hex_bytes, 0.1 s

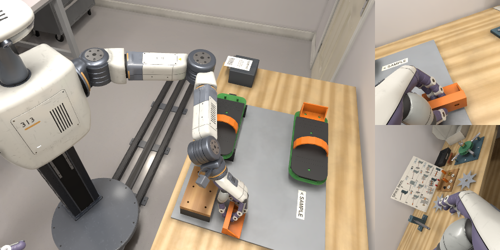R -305 552 114, 97 20 14, 7 29 -95, 96, tips 15 -12 123, 21 106 124, 4 106 125, -13 107 122, -28 104 102. L 120 827 351, -9 93 -36, -97 0 26, 10, tips 15 -32 124, 24 -56 125, 7 -58 125, -10 -42 56, -22 -42 51. Base. Camera 880, -1 76 65, 100 1 0

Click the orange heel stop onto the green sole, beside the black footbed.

8008008008008008000008008008008008008008008008008008008008008008007EE7E97F68607FF719FFF800800800800800800800800800800800800800800800800800800
